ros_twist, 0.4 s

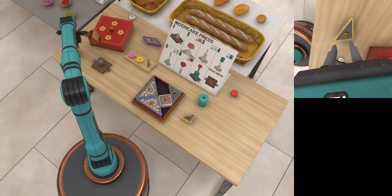R 616 311 77, 0 -1 -100, 97 22 0, 34. Base. Camera -411 -443 1536, 47 14 -87, 25 -97 -2

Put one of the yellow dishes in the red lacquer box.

twist: {linear: {x: 0.005, y: 0.020, z: -0.001}, angular: {x: 0.00, y: 0.00, z: 0.00}}
gripper: {position: 0.034}
cmd_vel: {linear: {x: 0.000, y: 0.000}, angular: {z: 0.000}}
